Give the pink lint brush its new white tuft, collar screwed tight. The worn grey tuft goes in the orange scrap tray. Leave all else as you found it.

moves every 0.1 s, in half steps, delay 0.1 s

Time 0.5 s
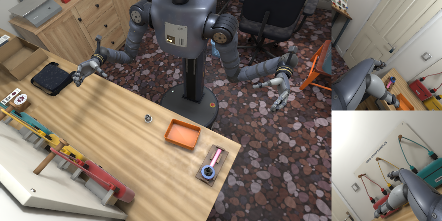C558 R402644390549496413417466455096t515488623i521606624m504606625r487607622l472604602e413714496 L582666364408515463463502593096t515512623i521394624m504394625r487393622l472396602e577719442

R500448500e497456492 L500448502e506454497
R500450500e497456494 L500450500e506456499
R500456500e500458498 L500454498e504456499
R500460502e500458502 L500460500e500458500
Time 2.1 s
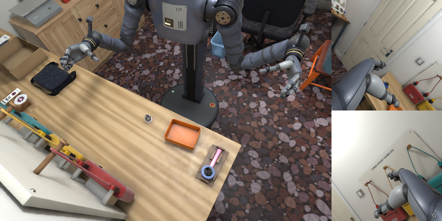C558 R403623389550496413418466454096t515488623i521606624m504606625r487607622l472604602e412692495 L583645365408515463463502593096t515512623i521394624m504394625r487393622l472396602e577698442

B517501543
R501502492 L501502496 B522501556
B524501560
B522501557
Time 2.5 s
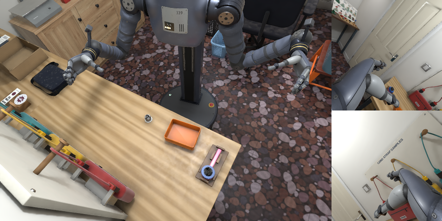C558 R415624366562497422425466443096t515488623i521606624m504606625r487607622l472604602e409692473 L597645369415515449449502586096t515512623i521394624m504394625r487393622l472396602e579698445

B518501547
B512500530
hold
R496498506 L498498500
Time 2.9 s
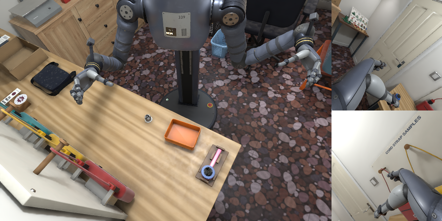C558 R425623352569497428432466435096t515488623i521606624m504606625r487607622l472604602e408692458 L605645373420515441441502581096t515512623i521394624m504394625r487393622l472396602e580698447

R498498506
hold
hold
hold
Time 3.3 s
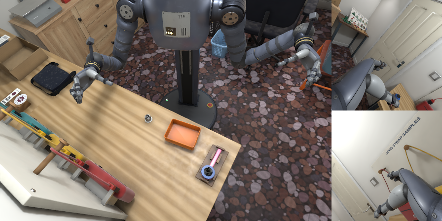C558 R424623353569497428431466436096t515488623i521606624m504606625r487607622l472604602e408692459 L605645373420515442441502581096t515512623i521394624m504394625r487393622l472396602e580698447

Rm500497500
Ri498500500m500480498r500487501l500497502
Ri496500500m500453483r500460494l502476507
Ri495500500m502445459r502439468l506444494
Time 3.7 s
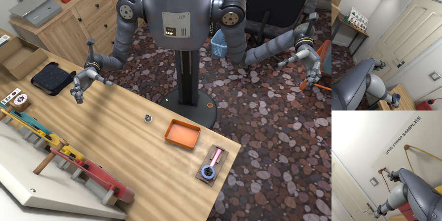C558 R424623353569497428431466436091t515488623i519606624m504582622r487589622l472597606e408692459 L605645373420515442441502581096t515512623i521394624m504394625r487393622l472396602e580698447

Rm503462454r503450451l507440465
Ri498500500m502485468r502476457l504463454
Rr501495479l501492467
Rl500501486
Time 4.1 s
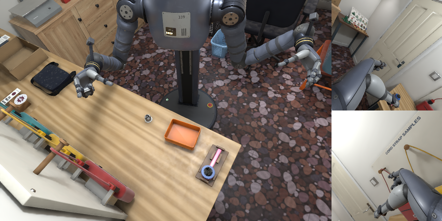C558 R424623353569497428431466436071t515488623i516605624m506544575r490539572l478538565e408692459 L605645373420515442441502581096t515512623i521394624m504394625r487393622l472396602e580698447

Rm500500499r500501495l501501495
hold
Li501500500r500513502l500503502
Rl500500499 Li502500500m501500500r501546492l502524507
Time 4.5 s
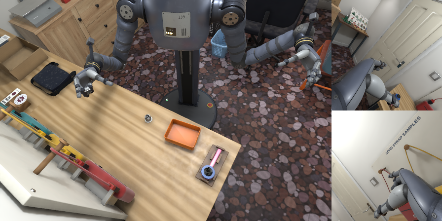C558 R424623353569497428431466436072t515488623i515606624m506543575r490540567l479539560e408692459 L605645373420515442441502581096t515512623i521394624m504394625r487396622l472396603e580698447

Rr500500499 Li502500500m502500500r502561468l506556494
Lr502549450l507560465
Lr502521458l504537454
Lr501504479l501508467
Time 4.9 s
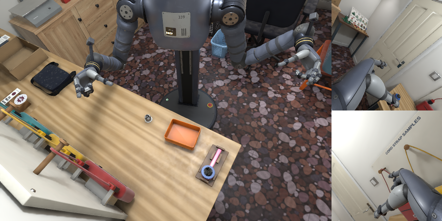C558 R424623353569497428431466436072t515488623i515606624m506543575r490540566l479539559e408692459 L605645373420515442441502581096t515512623i523394624m506394625r490461576l479462575e580698447

Ll500499486
Rt500502500i500499500 Lt500499501i500503501m500502500r500499495l501499495
R512512497504502500500t500510501i500491501 L491506491498504494500t500490501i500513501m500510500
R529528490510502503500t500511503i500489503m500500499r500500499 L477512478497510488500t500488501i500514501m500512500
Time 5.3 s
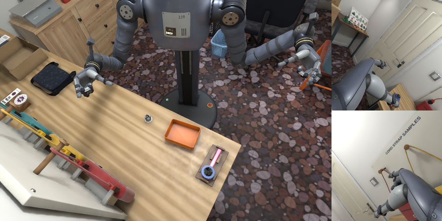C558 R425624353569497427431467436066t515491624i515602624m506543575r490540566l479539559e409693458 L604645373420516442442504581095t515509624i523400626m506397625r490460567l479461560e580698447

R549544481516504503500t500504501i500496501m500500499r500500499 L462520463497518482500t500487501i501511500m500512500l500500499
R564558474520504505500t500509501i500491501 L453526453498522474500t500494500i501503500m500505500
R572564473524506506500t500522501i500478501m500500497r500501498l500500498 L447530448496524472500t500498500i500499500m501500500
R572566473524506506500t501536498i502464498r500500497l501500497e555514486 L445530450494524472500t500490500i500505500m500504500r500500498l500500499
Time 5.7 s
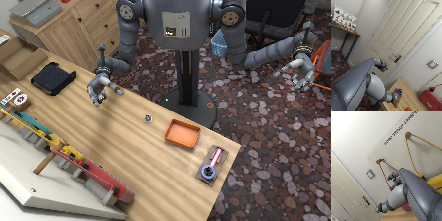C558 R437636348566510426430473434045t515505626i515587627m506544573r490540565l479539559e422698455 L594651364416529455457514589074t515498624i524409626m506407625r490460566l479461559e580698443

R572564475524506506500t500492499i500509499m500500501r500500501l500500501e523504491 L445530450494524470500t500498500i500499500m500501500r500500499l501500500
R572566475524506506500t500480498m500500503l500500502e503498488 L445528450494524470500t500490500i500504500m500505500r500500499l500500499
R570566473524506506500e497496480 L443528450496524472500t500504500i500499500m500501500r500500501l500500501
R570568471524504508500e494494472 L443530448496524472500
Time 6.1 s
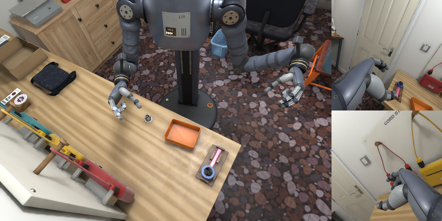C558 R453651342562525426428482433054t515500625i515594626m506544574r490540566l478539559e426698452 L582658354416545469479525594064t515491625i524412626m506411625r490460565l479461559e582697437

R572566473524504508500e492490463 L445530448494524470500m500499500
R572566473524506506500e491486455 L445528450494522470500t500502500
R572564473524506506500e492482447 L443528450494522472500
R570566473524506506500e494478439 L441528450496524472500
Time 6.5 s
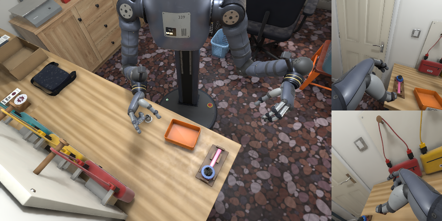C558 R468666336558541429426490434057t515498624i515596626m506544574r490540566l478539560e424696443 L571665343424562481502531595070t515496625i524411626m506410625r490460566l479461560e585696430

R570566473524506506500e496474434 L443528450496524472500
R570564473524504506500e501468430 L443530450494524472500
R560554476522504505500e514474443 L441530450494524472500
R543542483516504505500e528488464 L441528452494524470500
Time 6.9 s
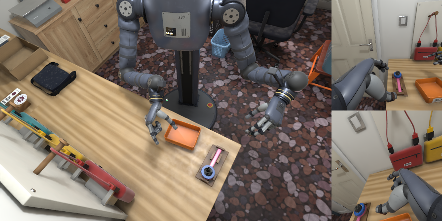C558 R483680330553554435423498436057t515498624i515596626m506544574r490540566l478539560e425690430 L558673332436577492527532591070t515496625i524411626m506410625r490460566l479461560e587692420

R527524492510502503500 L441528452494522470500
R510508497 L441530452494522472500
L441530452494524472500
R498500500 L441528452494524472500e482478439
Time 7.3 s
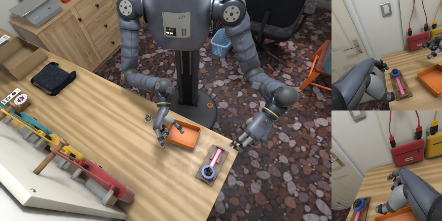C558 R486683329551558436422500437057t515498624i515596626m506544574r490540566l478539560e429690428 L546680322454589499549527583070t515496625i524411626m506410625r490460566l479461560e587687407

L441528452494524472500
L439530452494524472500
L439532452494524472500
L439530452494524472500
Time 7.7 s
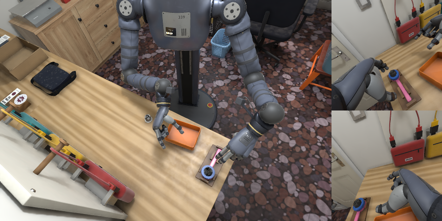C558 R486683329552558437422500437057t515498624i515596626m506544574r490540566l478539560e429690428 L534687312474597502568517571070t515496625i524411626m506410625r490460566l479461560e582682394

L441530452494522472500
L441530454494522472500
L449526460496520476500
L460520469495516482500
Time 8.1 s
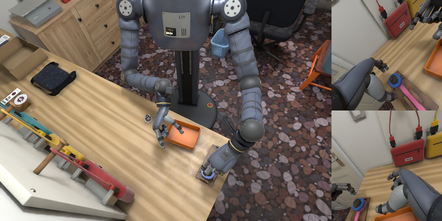C558 R486683329552558437422500437057t515498624i515596626m506544574r490540566l478539560e429690428 L523693302495600501581503558070t515496625i524411626m506410625r490460566l479461560e573674382

L477512482497510490500
L492504495
hold
hold
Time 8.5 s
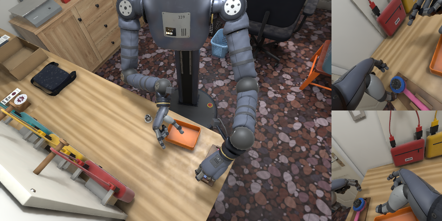C558 R486683329552558437422500437057t515498624i515596626m506544574r490540566l478539560e429690428 L520695300500600500584500554070t515496625i524411626m506410625r490460566l479461560e570672379

L500504500500508500500t500499500m500502500
L500510502500520500500t500497500i500501500
L502514502500530500500t500487500i499505500m500506499r500500498l500500498
L504518502500534500500t500497500i500501500m500502500r500500499l500500499
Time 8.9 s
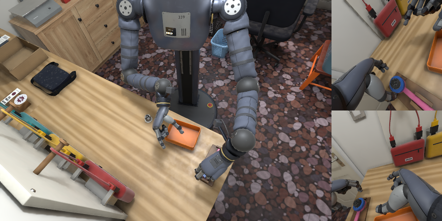C558 R486683329552558437422500437057t515498624i515596626m506544574r490540566l478539560e429690428 L520697300500600500590500543064t515492625i524413626m506413625r490460566l479461559e570671378

L504518502500538500500t500502500m500499500l501500500
L502518504500538500500r500500501
L502516504500534500500l500500501
L502518502500530500500
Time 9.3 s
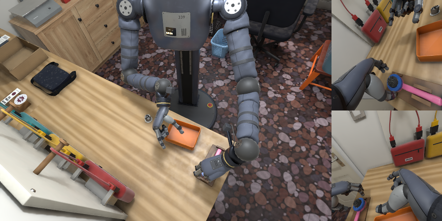C558 R486683329552558437422500437057t515498624i515596626m506544574r490540566l478539560e429690428 L521701301500600500599500517066t515493625i524412626m506412625r490460566l479461559e568667375

L502516500500526500500
L500516502500522500500
L500514502500520500500
L498516500500520500500
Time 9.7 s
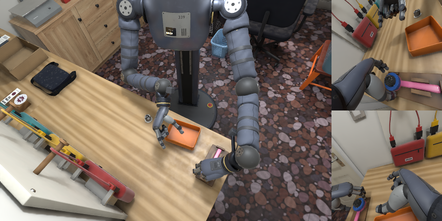C558 R486683329552558437422500437057t515498624i515596626m506544574r490540566l478539560e429690428 L521704301500600500600500499066t515493625i524412626m506412625r490460566l478461560e565664372

L498514500498520500500
L500516500498520500500
L502514500500518498500
L500512500500516498500
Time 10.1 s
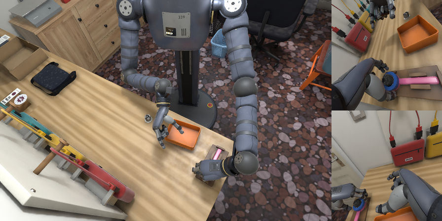C558 R486683329552558437422500437057t515498624i515596626m506544574r490540566l478539560e429690428 L521708301500600500599500485066t515493625i524412626m506412625r490460566l478461560e562660369

L500506500500510500500
hold
hold
hold
hold
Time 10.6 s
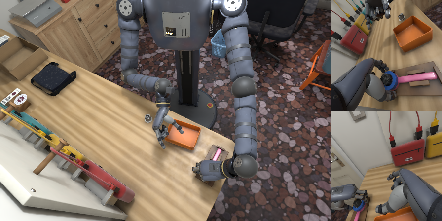C558 R486683329552558437422500437057t515498624i515596626m506544574r490540566l478539560e429690428 L521708301500600500598500480066t515493625i524412626m506412625r490460566l478461560e561658368

L498500500500498500500t500493500i500507500m500508500
Lt500489500i500511500m500512500
L500500500500496500500t500489500i500511500m500512500
L500500500500496500500t500490500i500512500m500511500
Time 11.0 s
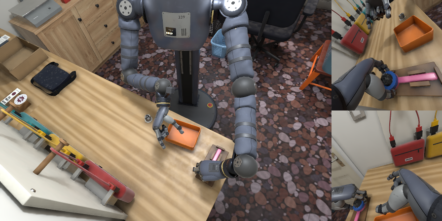C558 R486683329552558437422500437057t515498624i515596626m506544574r490540566l478539560e429690428 L521709301500600500598500482051t515487625i524421626m506421625r490460566l478461560e561659369

L500500500500496500500t501487498i499505499m500506498r500500499l501500499
L500500500500494500500t502470493i498511497m500512496r500500497l501500497
L500502500500486500500t504456486i498517495m499517493
L500502500500476500500t504459487i498519496m499519494r500500497l501500497
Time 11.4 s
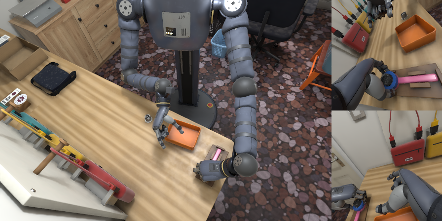C558 R486683329552558437422500437057t515498624i515596626m506544574r490540566l478539560e429690428 L521708301500600500599500488048t514485624i524422625m506422625r490460564l479461557e562661370

L500502500500462500500t506457486i498523495m499523493r500500497l501500498
L498502500500446500500r500500497l500500498
L498502500500424500500t510457485i497522495r500500497l500500498
L500502498500404502500
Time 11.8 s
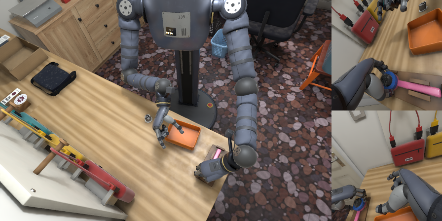C558 R486683329552558437422500437057t515498624i515596626m506544574r490540566l478539560e429690428 L521708301501600500597499526047t511485624i525424625m506422625r490460560l479461555e568671378

L500502500500396502500t510456485i497521495r500499497l500499498e512564563
L500504500500394502500
L500504500500394500500
L500504500500394500500t505457485r500499498l500499498
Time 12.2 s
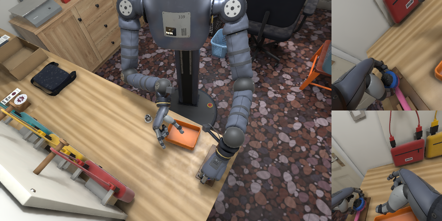C558 R486683329552558437422500437057t515498624i515596626m506544574r490540566l478539560e429690428 L521708301500600500552500586047t516485625i524423625m505423625r490459558l479460553e568682389

L500504500500394500500
L498504502500394500500e456506501
L498504502500396500500t504457485r499498499l500499500e471484478
L500504500500396500500e473468460
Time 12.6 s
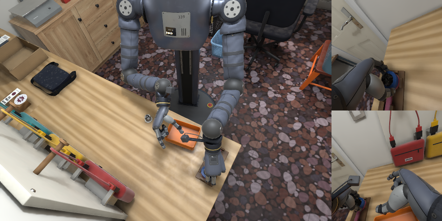C558 R486683329552558437422500437057t515498624i515596626m506544574r490540566l478539560e429690428 L521708301499600500478499597047t517485625i524423625m505423625r490458556l478459551e559683389

L502504500500394500500e447466460
L502504500500394498500
L500504500500394498500
L500504500502396498500
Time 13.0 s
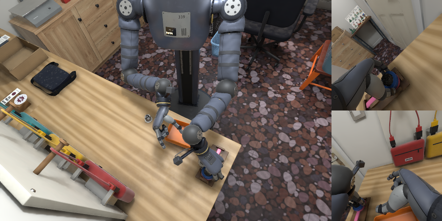C558 R486683329552558437422500437057t515498624i515596626m506544574r490540566l478539560e429690428 L522708301499600500416499554047t517485625i524423625m505423625r490457556l478458551e544675382

L500504500502408498500e431424457
L500504502500424498500t503457485e457422455
L502504502500454500500
hold
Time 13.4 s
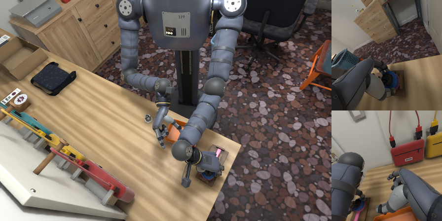C558 R486683329552557437422500437057t515498624i515596626m506544574r490540566l478539560e429690428 L521708301500600499400500504047t516485625i524423625m505423625r490457556l478458551e533662374

hold
hold
L500504500t500477495i499511498m500511497
L500504498502502498500t500499500i500500501m500501500
L500502498502504498500t500501500i500498500m500499500e510498499
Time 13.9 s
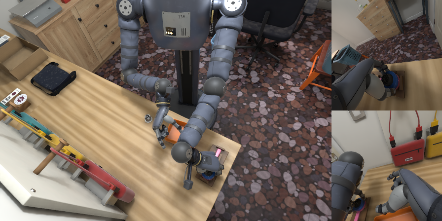C558 R486683329552558437422500437057t515498624i515596626m506544574r490540566l478539560e429690428 L522708301499600500400500502048t516486624i524423625m505423625r490457556l478458551e533661373

L500502500500506500500t500502500i500497500m500497500e514504497
L500502500500506500500t500502500i500497500m500497500e512506501
L500502500500508500500t500507500i500493500m500492500r500501502l500501501
L500500500500520500500t499510499i500491500m501490500r501503503l501502505
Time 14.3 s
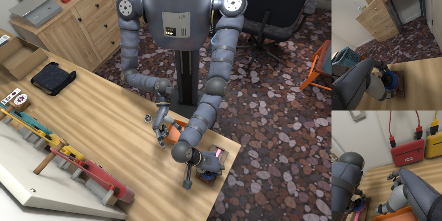C558 R486683329552558437422500437057t515498624i515596626m506544574r490540566l478539560e429690428 L522708300500600500400500506055t516489625i524419626m505420625r490457556l478458551e535662373

L500500500500538500500t499506500i500495500m501494500r500502506l500501503
L500500500500568500500t499501500r500501504l501502504
L500500500500594500500l501502503
L500500502500608500500t500498500r500500502l501501503
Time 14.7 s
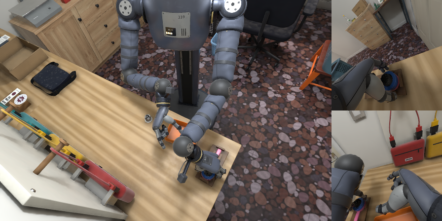C558 R486683329552558437422500437057t515498624i515596626m506544574r490540566l478539560e429690428 L521708300500600500410500543069t515496624i524412626m506412625r490460561l478460556e547672378

L500500502500610500500r500500502
L500498500500610500500r500500502l500500502
L498498498500608502500t500499500r500500502
L498498500500608502500r500500502
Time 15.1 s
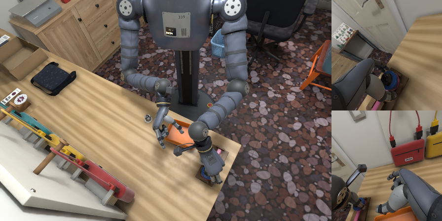C558 R486683329552558437423500437057t515498624i515596626m506544574r490540566l478539560e429690428 L521708300501600501469500595067t515495624i524412626m506412625r490460564l479461559e568677384

L500498500500608502500r500500502
L500498500500606502500
L500498498500604502500
L500498496500602502500
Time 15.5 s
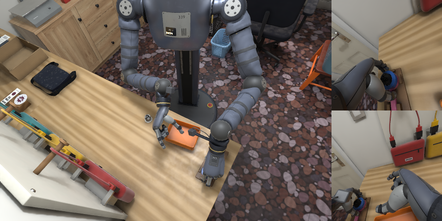C558 R486683329552558437422500437057t515498624i515596626m506544574r490540566l478539560e429690428 L521709301501600501547499588067t515494624i524412626m506412625r490460566l479461559e582672383

L502496496500598502500
L500496498500598502500
L500498498500598502500
L498498498500594502500
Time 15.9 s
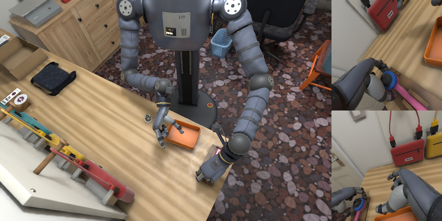C558 R486683329552558437422500437057t515498624i515596626m506544574r490540566l478539560e429690428 L521709301501600500594499534067t515494624i524412626m506412625r490460566l479461559e578663375

L498498500500586502500
L498498502500564500500
L500498502500530500500
hold
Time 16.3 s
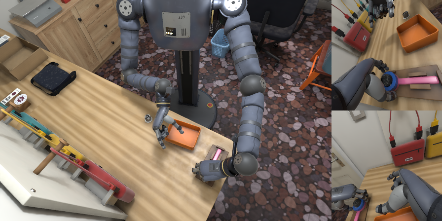C558 R486683329552558437422500437057t515498624i515596626m506544574r490540566l478539560e429690428 L521708301500600500598500481067t515494624i524412626m506412625r490460566l479461559e566654367

hold
hold
L500500498t500491500i500506500m500508500
L500500498500496500500t500488500i500510500m500512500
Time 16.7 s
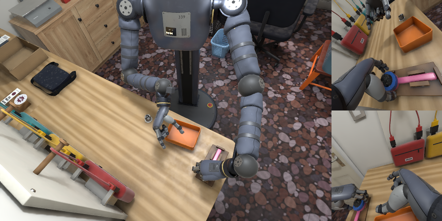C558 R486683329552558437422500437057t515498624i515596626m506544574r490540566l478539560e429690428 L521708301499600500598501481066t515494624i524413626m506412625r490460566l479461559e566654367

L500500498t500489500i500510500m500511500
L502500498500492500500t500502500i500504500m500501500
L500500498500478500500t500494499i500503499m500504499
L500500500500458500500t501476496i499510498m500511497r500500498l500499498
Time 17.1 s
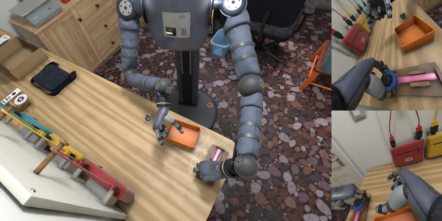C558 R486683329552558437422500437057t515498624i515596626m506544574r490540566l478539560e429690428 L521708300499600500599501486052t515488625i524421626m506420626r490460566l479461559e568656368

L502500500500430500500t503460489i498517496m499518494r500500497l501500497
L500500500500408500500t504457487i498520496m499520494r500500497l501499497
L500500500500402500500i498521496m499521494r500500497l501499497
L500500500500402502500t505461488i498520496m500520494r500500497e535540544
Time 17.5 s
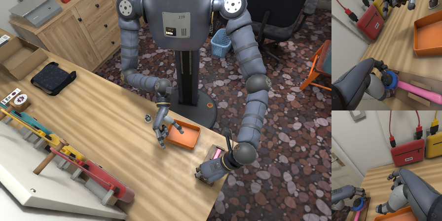C558 R486683329552558437423500437057t515498624i515596626m506544574r490540566l478539560e429690428 L521708300501600500592499539047t514484624i524422625m506422625r490460563l479461556e581666378

L498500500500402502500t505466490i497518496m500518495r500500497l500500498
L498502500500402502500t504472493i498515497m500514496r500500497l500500498
L498502500500400500500t503480497i498511499m500511498l500500498
L500500500500396500500t503483497i499509499m501509498r500499497l500499498
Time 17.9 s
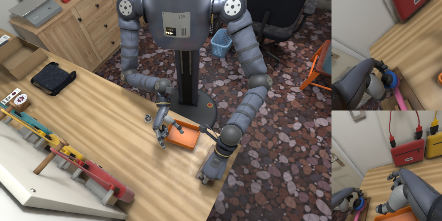C558 R486683329552558437422500437057t515498624i515596626m506544574r490540566l478539560e429690428 L521708300500600500543500590048t515485624i524422625m505422625r490460559l479460553e580673384

L500500500500392500500t502484498i499508499m501508498l500499498
L500502500500390500500t502485498
L498502500502388500500t502481497i498509499m500509498r499499499l500499499
L498502500502388498500t503473495i498512498m500512497
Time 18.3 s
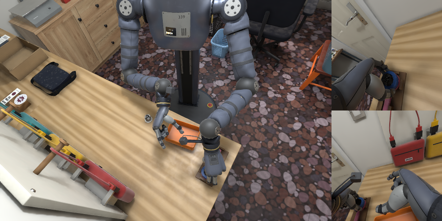C558 R486683329552558437422500437057t515498624i515596626m506544574r490540566l478539560e429690428 L522708300499600500466500594049t515486624i524422625m506423625r490459557l478459551e563677383

L500502500502390498500t503470494i498514498m500514497r500498499
L500500500502390498500t504470493e396452465
L500502500502396498500t504471494
L498502502502408498500t504472494i499512498m500512496
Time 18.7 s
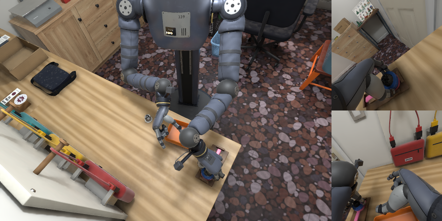C558 R486683329552558437422500437057t515498624i515596626m506544574r490540566l478539560e429690428 L522708300499600499409499541048t514486624i524423625m506423626r490457556l478458551e541669377

L498502502502434498500t505473495i499511498m500512497
L498502502502468498500t505475495i499510498m500511497
L500502502502490500500t506477496
L500502502m500510497
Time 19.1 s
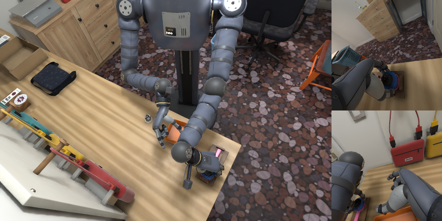C558 R486683329552558437422500437057t515498624i515596626m506544574r490540566l478539560e429690428 L521708300500600499400500503048t514486624i524423625m506423626r490457556l478458551e533661373

Lt505478496i498510499
Lt502487499i499505500m500506499
L498502498502502498500t499499500i500501500m500501500
L500502498502504500500t499501500i500499500m500499500
